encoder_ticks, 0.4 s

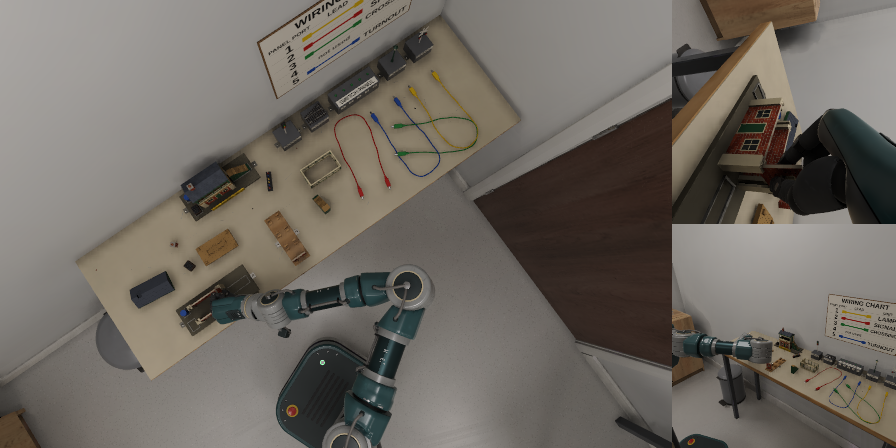R joints 75 83 -96 127 41 -23 -8, 497 -231 70, 62 -17 -77, 38 92 10, 0, tips 14 40 124, 16 54 125, 6 45 63, -10 43 55, -22 42 50. Torso joints 627. Base. Camera 276 -451 1277, 6 -9 -99, -84 -54 0
2903,2997,955,3490,2510,1790,1959,0,14,40,124,16,54,125,6,45,63,-10,43,55,-22,42,50,627,0,0,2048

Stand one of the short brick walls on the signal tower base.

2885,2991,955,3484,2475,1799,1984,0,16,48,122,17,48,123,6,45,63,-10,43,56,-22,42,50,627,0,0,2048
